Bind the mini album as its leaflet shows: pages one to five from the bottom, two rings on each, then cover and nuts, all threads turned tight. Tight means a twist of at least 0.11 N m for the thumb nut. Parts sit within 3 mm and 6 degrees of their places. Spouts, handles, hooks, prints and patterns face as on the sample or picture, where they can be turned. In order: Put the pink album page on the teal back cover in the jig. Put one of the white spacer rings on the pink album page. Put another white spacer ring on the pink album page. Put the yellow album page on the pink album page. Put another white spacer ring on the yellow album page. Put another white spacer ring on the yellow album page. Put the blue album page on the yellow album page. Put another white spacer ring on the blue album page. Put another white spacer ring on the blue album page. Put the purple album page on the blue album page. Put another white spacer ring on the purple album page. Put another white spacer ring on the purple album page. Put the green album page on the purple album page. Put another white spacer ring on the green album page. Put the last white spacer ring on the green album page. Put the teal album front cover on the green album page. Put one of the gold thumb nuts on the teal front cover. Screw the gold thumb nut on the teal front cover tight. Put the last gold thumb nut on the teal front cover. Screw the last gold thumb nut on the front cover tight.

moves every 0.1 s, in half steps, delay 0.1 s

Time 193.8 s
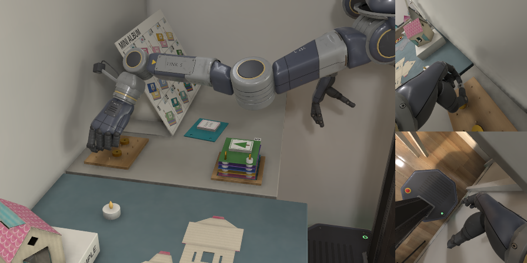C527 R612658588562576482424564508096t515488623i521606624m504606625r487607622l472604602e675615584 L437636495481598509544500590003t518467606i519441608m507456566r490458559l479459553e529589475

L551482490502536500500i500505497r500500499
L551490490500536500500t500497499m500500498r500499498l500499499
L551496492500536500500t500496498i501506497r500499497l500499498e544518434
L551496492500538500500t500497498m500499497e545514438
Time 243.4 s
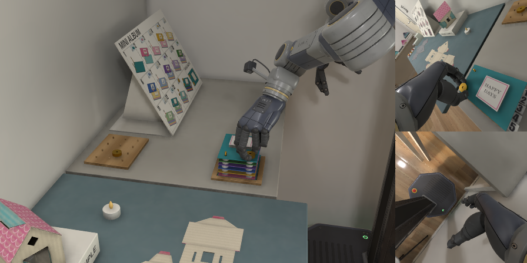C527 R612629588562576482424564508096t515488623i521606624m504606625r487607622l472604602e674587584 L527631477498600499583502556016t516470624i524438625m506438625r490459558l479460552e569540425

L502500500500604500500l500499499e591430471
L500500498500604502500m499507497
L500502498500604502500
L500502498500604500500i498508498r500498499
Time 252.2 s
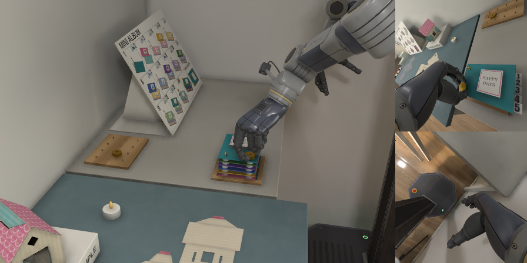C527 R612629588562576482424564508096t515488623i521606624m504606625r487607622l472604602e674587584 L528631477499600499596501529016t515468624i524437625m506437624r490459558l479459553e576538423

L498500500500604502500r500499498l500499498
L498500500500604502500
L498500500502604500500
L498500500502604500500t500485495r499498499
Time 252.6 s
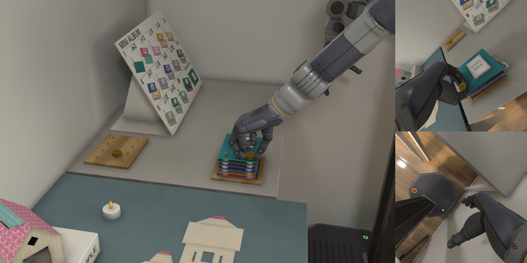C527 R612629588562576482424564509096t515488623i521606624m504606625r487607622l472604602e674587584 L528631477498600500588502452016t516468624i524437625m506437624r490458556l478458551e582522422

L498500500502604500500e490502501
L498500500502602500500
L498500502500602500500
L499500504500604500500e445538511
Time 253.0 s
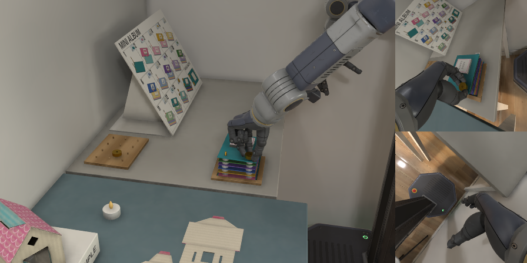C527 R612629588562576482424564509096t515488623i521606624m504606625r487607622l472604602e675586584 L528631477499600501527502404016t515467624i524436625m506436624r490457556l478458551e577524424

L499500504502604498500
L499500504500602498500e425532527
L499500504500604500500e427540531
L500500504500604500500
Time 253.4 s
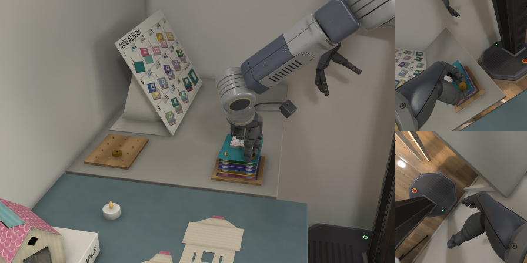C527 R612629588562576482424564509096t515488623i521606624m504606625r487607622l472604602e675586584 L527631476500600502450502413016t515467624i524436625m506436624r490457556l478458551e563532428

L501500506500602500500
L501500506500604498500
L501500506500604498500
L503500506500604500500e446502551
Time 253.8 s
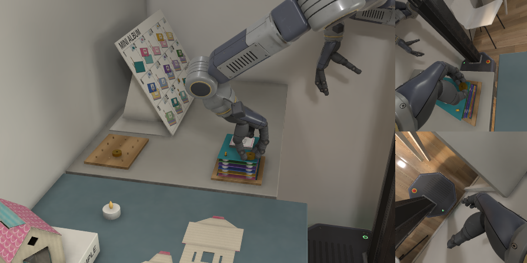C527 R612629588562576483424564509096t515488623i521606624m504606625r487607622l472604602e675586584 L527631477502600501403502474016t515467624i524437625m506436624r490457556l478458551e546533440

L503500506500604502500
L505500505500602500500e466500538
L504500503500600500500t499486496m500506498e475506529
L502500504500584500500
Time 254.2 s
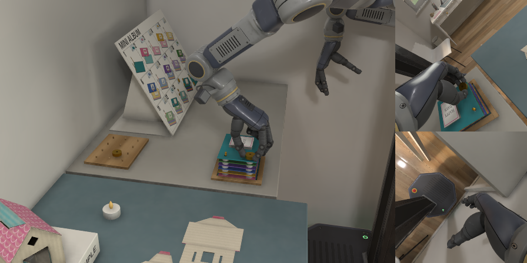C527 R612629588562576482424564508096t515488623i521606624m504606625r487607622l472604602e675587584 L527631477502600499413502550016t516467624i524437625m506436624r490457556l478458551e539533448

L504498503500562500500t499490497i499507498m500505498
L504498501500534500500t500497499i500502499m500502499
L502498502t501501500i500499500m500499500
Lt501502500i500498500m500498500
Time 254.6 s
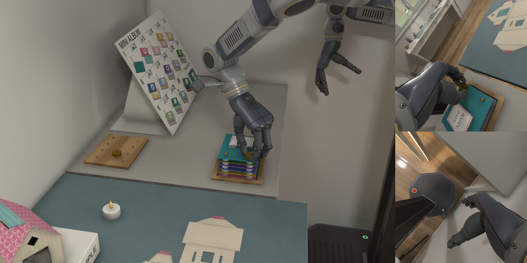C527 R612629588562576482424564508096t515488623i521606624m504606625r487607622l472604602e675586584 L527631477502600499432502573018t515468624i524436625m505436625r490457556l478458551e537531451

Lt500503500i500497500m500496500
Lt500504500i500496500m500496500
hold
Lt500503500m500499500r500502502l500501502
L502500500500496500500t500503500m501500500r500501504l500501503
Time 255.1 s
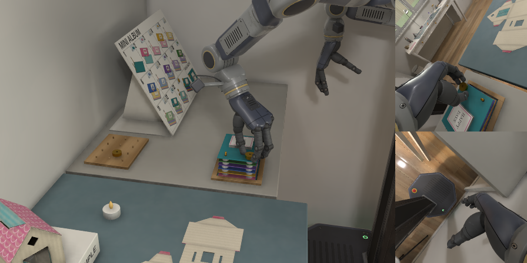C527 R612629588562576482424564508096t515488623i521606624m504606625r487607622l472604602e675586584 L527631478502600499432502573026t516473624i524431625m505431625r490457556l478458551e537531451

L502498500500476500500m501500500r500502507l501502506
L502496500500450500500l500501504
L502496500500424500500t500502500r500500504
L502498500500406500500m500499500r500500502l500500502
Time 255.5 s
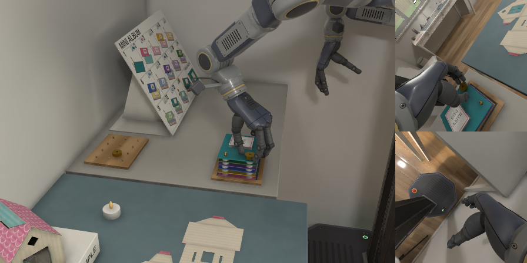C527 R612629588562576482424564508096t515488623i521606624m504606625r487607622l472604602e675586584 L527630477502600499415502552029t515475624i524431625m506431625r490459562l478460556e540533447

L502498498500398500500r500500502
L502498498500396500500r500500502
L502498498500398500500r500500502l501500501
L502500500500398502500
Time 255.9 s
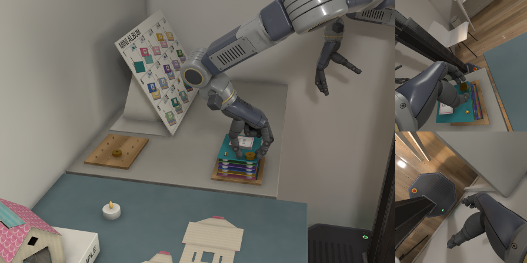C527 R612629588562576482424564509096t515488623i521606624m504606625r487607622l472604602e675586584 L527630477502600500403502477031t515476624i524431625m506430625r490459565l478460558e550537437

L504500500500398502500r500501501
L504498501500398500500l500501501
L504496501500396500500
L504498500500396500500
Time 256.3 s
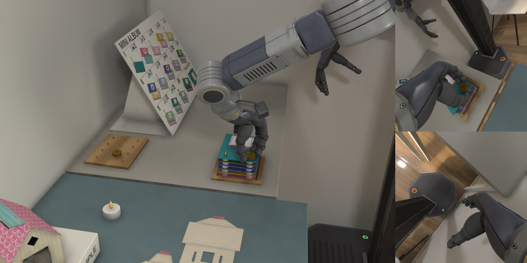C527 R612629588562576482424564509096t515488623i521606624m504606625r487607622l472604602e675587584 L527630477501600501447502415031t515476624i524431625m506430625r490460566l478461559e568537426

L504498500500398500500
L504498501500398502500e590486477
L504498503500396502500
L504498503500398500500
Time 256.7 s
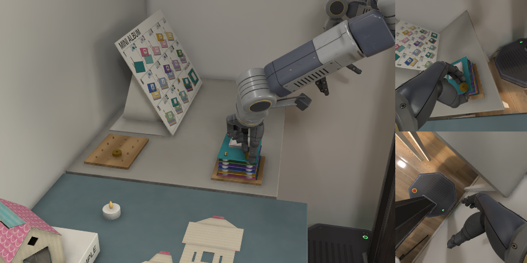C527 R612629588562576483424564509096t515488623i521606624m504606625r487607622l472604602e674587584 L528630477500600502524502403031t515476624i524431625m506430625r490460566l478461559e586533420

L502498504500404500500
L499498504500410502500
L497496504500426502500e440444524
L498498500498446502500e465480512
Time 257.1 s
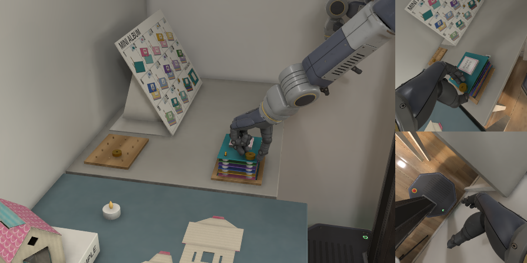C527 R612629588562576483424564509096t515488623i521606624m504606625r487607622l472604602e675587584 L528630477499600502581502442031t515476624i524431625m506430625r490460566l478461559e580519424

L502500498498456500500e488502501
L502500500500460500500e494514499
L500500500498460500500e497522494
L498498502498448502500e510548487
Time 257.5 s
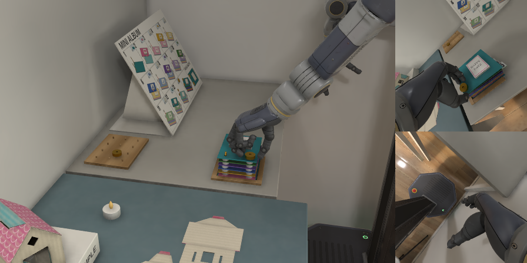C527 R612629588562576483424564509096t515488623i521606624m504606625r487607622l472604602e675586584 L528630477498600501596502472031t515476624i524431625m506430625r490460566l478461559e578522424

L499498504500424502500e516590484
L500500504500404500500
L502500502500396498500e467628512
L500498502498396498500
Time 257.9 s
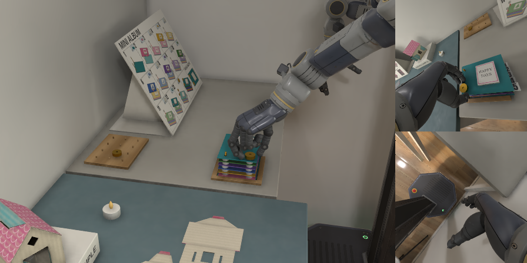C527 R612629588562576483424564509096t515488623i521606624m504606625r487607622l472604602e675586584 L528630477498600500595502533031t515476624i524431625m506430625r490460566l478461559e578544423

L498498502498396500500e445622545
L498500502498396500500e445608557
L498500502498396500500
L500498502498404500500e461572557
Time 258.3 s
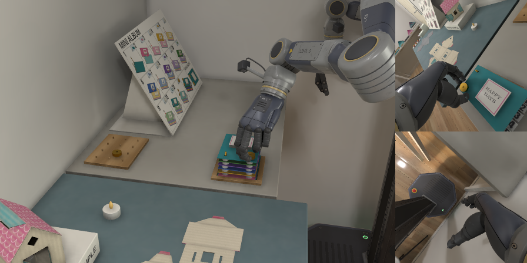C527 R612629588562576482424564509096t515488623i521606624m504606625r487607622l472604602e675587584 L528630477499600499544501590031t515476624i524431625m506430625r490460566l478461559e568570434

L500500502498422500500e442504535
L498498500498448500500e446470517
L498498500498476500500
hold
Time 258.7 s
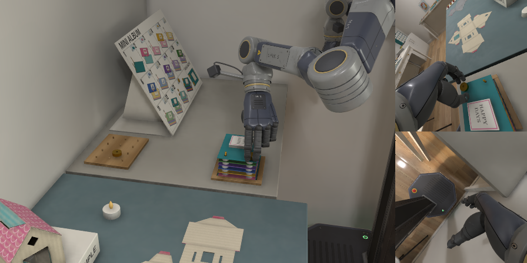C527 R612629588562576482424564508096t515488623i521606624m504606625r487607622l472604602e675586584 L527630478500600498495502600031t515476624i524431625m506430625r490460566l478461559e559569439

hold
L502500500
L502504500t500497500i500504500m500503500
Lt500496500i500505500m500504500
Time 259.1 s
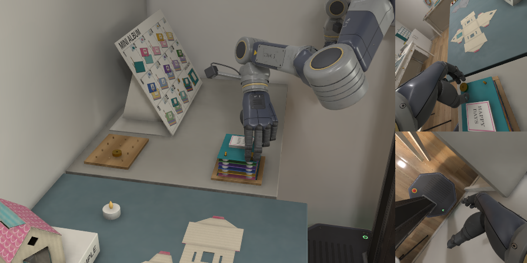C527 R612629588562576482424564509096t515488623i521606624m504606625r487607622l472604602e675587584 L527630478500600498494502600031t515476624i524431625m506430625r490460566l478461559e559569439

L502500500
Lt500497500i500505500m500504500
Lt500497501m500504501
Li499500500m500504501
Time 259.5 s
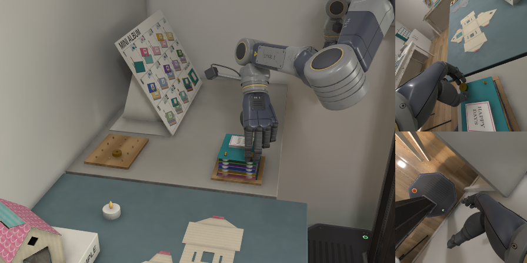C527 R612629588562576482424564509096t515488623i521606624m504606625r487607622l472604602e675587584 L527631477500600498494502600021t516472624i524436626m506435625r490460566l478461559e559569439

Lt499496500
Lt500497499i499504499m500501499
Lt500491497i499508498m500504497r500500498l501500498
Lr500500497
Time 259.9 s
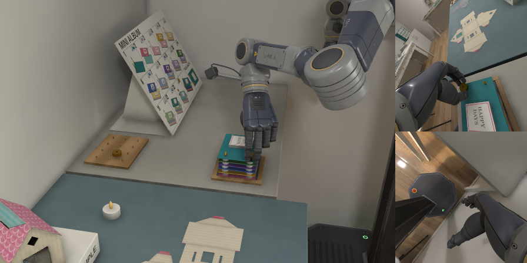C527 R612629588562576482424564508096t515488623i521606624m504606625r487607622l472604602e675587584 L527631477500600498494502600018t515470624i524437625m506437625r490460566l478461559e559569439

L502500502500504500500t501490497m500505498l501499497
L502500502500524500500t501489497i499507498r500500497
L502500500500548500500r500500497l501499498e501458476
L502500500500574500500l500500498
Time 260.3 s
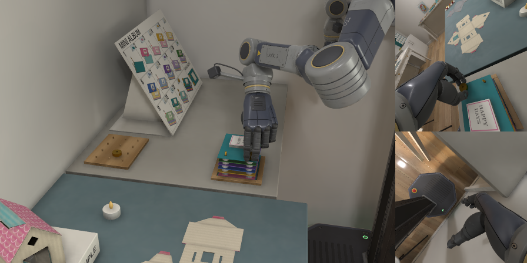C527 R612629588562576482424564508096t515488623i521606624m504606625r487607622l472604602e675587584 L527631477500600498513502599017t516470624i524438625m506438625r490460562l479460556e559565437

L502500500500594500500r500500497l500500498e511414460
L502500500500602500500t500489497l500500498
L502500498500602500500r500499497l500499498e533392460
L502502500502602500500t500487496i499507498m500505498r500499497l500499498e567412457
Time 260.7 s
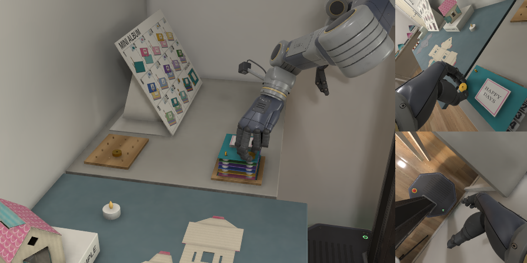C527 R612629588562576482424564508096t515488623i521606624m504606625r487607622l472604602e675586584 L527631477499600498577502564017t516470624i524438625m506438625r490460559l478460553e564544428

L504502500502604500500t500485496i499508498m500506498l500499498e609440452
L502500498500604502500t500485495r500499498e601438467
L500500498500604502500i499509497l500499499
L500500500500602500500m500507497r500499499
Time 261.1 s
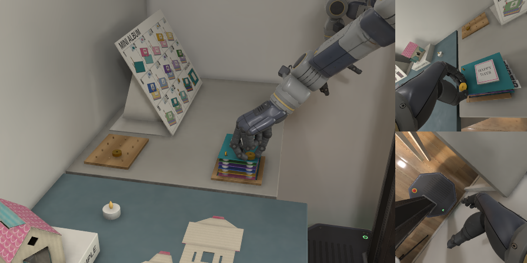C527 R612629588562576482424564509096t515488623i521606624m504606625r487607622l472604602e674587584 L528631477498600500599502490016t516469624i524438626m506438625r490459557l478459551e581528422

L498500500502602500500
L498500498502604500500
L498500498502604500500i498507498r499498499e492502501
L498500498502602500500
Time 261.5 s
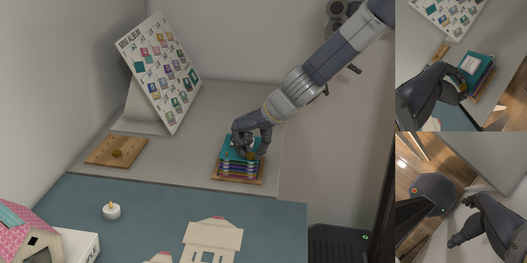C527 R612629588562576482424564509096t515488623i521606624m504606625r487607622l472604602e674587584 L528631477499600501563502422016t516469624i525439625m506438625r490458556l478458551e581522423

L498500498500602500500
L496500500500602500500
L494500503500602500500e437540516
L496500502500604500500
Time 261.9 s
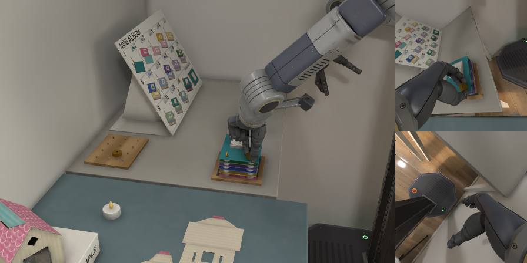C527 R612629588562576482424564509096t515488623i521606624m504606625r487607622l472604602e674587584 L528631477500600502490502401016t516469624i524438625m506438625r489457556l478458551e571528425

L496500502500604500500e429542529
L497500504500602500500
L499500504500602500500
L499500504500604500500
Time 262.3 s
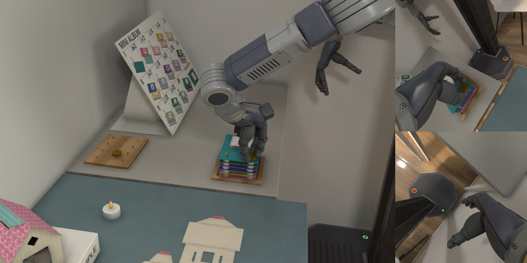C527 R612629588562576483424564509096t515488623i521606624m504606625r487607622l472604602e675586584 L528631476501600501422502437016t517469624i524438625m506438625r489457556l478458551e555533433

L499500504500604500500t498486496i498509497
L499500504500602500500e444502551
L499500504500602500500
L501500506500604500500e463502541
